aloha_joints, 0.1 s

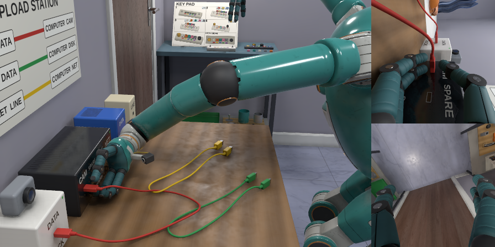R joints 155 83 -105 82 -64 103 119, 527 -341 299, 0 0 -100, 0 100 0, 126, tips 0 -75 146, 12 74 147, -12 74 147. L joints 99 65 -104 66 37 -108 -52, 552 616 53, -14 99 -9, 5 10 99, 18, tips 0 18 145, 12 -17 146, -12 -17 146. Torso joints 347. Base. Camera 116 1188 474, 36 -85 -38, -92 -39 1
[1.736, 1.132, -1.820, 1.144, 0.650, -1.880, -0.907, 0.14, 0.000, 0.018, 0.145, 0.012, -0.017, 0.146, -0.012, -0.017, 0.146, 2.704, 1.443, -1.830, 1.432, -1.112, 1.803, 2.082, 1.00, 0.000, -0.075, 0.146, 0.012, 0.074, 0.147, -0.012, 0.074, 0.147, 0.347, 0.000, 0.000, 0.000]

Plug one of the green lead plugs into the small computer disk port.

[1.780, 1.198, -1.781, 1.311, 0.683, -1.971, -0.875, 0.14, 0.000, 0.018, 0.145, 0.012, -0.017, 0.146, -0.012, -0.018, 0.146, 2.705, 1.444, -1.829, 1.434, -1.112, 1.803, 2.084, 1.00, 0.000, -0.075, 0.146, 0.012, 0.074, 0.147, -0.012, 0.074, 0.147, 0.347, 0.000, 0.000, 0.000]
